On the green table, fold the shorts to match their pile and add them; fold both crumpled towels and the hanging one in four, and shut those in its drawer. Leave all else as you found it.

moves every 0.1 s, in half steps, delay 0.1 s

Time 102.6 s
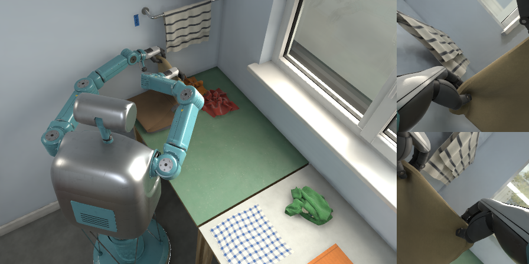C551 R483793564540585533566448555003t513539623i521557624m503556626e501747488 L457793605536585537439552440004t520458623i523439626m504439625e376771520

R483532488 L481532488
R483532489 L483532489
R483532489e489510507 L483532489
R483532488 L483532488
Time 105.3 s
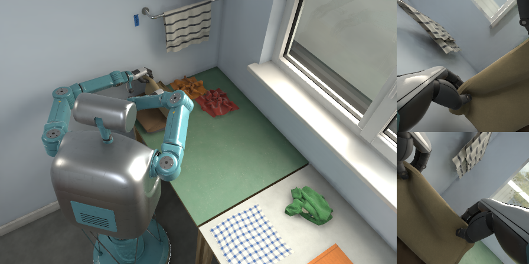C551 R465820553539585535564448556003t513539623i521557624m503556626e490762494 L439820593537585537439552440004t520458623i523439626m504439625e347787518

R476530483500498500500e495542505 L474530485
R474530483500498500500e491544504 L474528485
R471528482e491548504 L474528483
R471530482500498500500e490550502 L472532484
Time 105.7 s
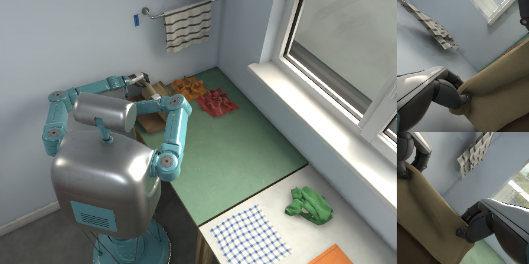C551 R460826549538585535563448557003t513539623i521557624m503556626e488772495 L433826590537585537440552440004t520458623i523439626m504439625e341791515

R474530483e490546500 L472530484
R474528483500498500500 L472526484
R473528482 L471528482
R472528484500498500500e473512500 L474530483
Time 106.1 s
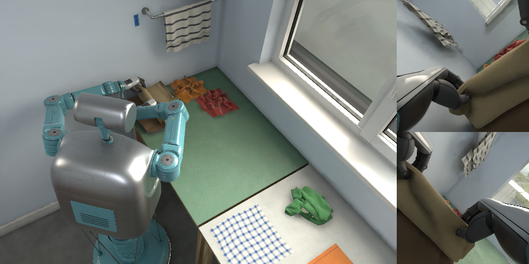C551 R454832546538585535562448558003t513539623i521557624m503556626e485779495 L427832586537585537440552440004t520458623i523439626m504439625e335796512

R472528484500498500500e471508500 L472528484
R471526482e471508500 L472526484500500502500
R471526482498498502500e475512500 L471528482498500502500
R473526482e477514497 L472528484497500503500
